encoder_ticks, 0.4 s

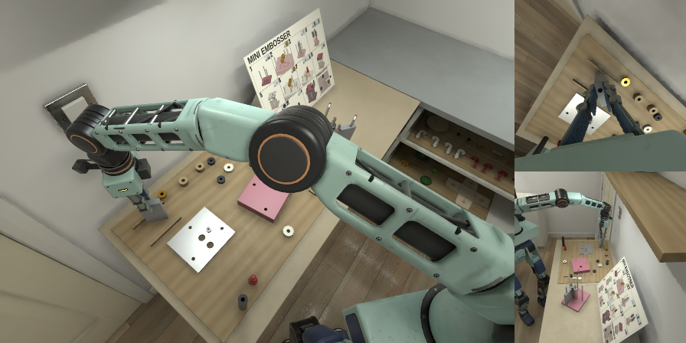R joints -45 74 28 42 -29 69 -30, 430 557 101, 0 -1 -100, 100 8 0, 16. Torso joints 431. Base. Camera 68 356 743, 54 -14 -83, -18 -98 4
1537,2886,2362,2524,1723,2837,1704,16,431,0,0,2048

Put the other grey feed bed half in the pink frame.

1544,2865,2364,2542,1726,2840,1704,0,431,0,0,2048
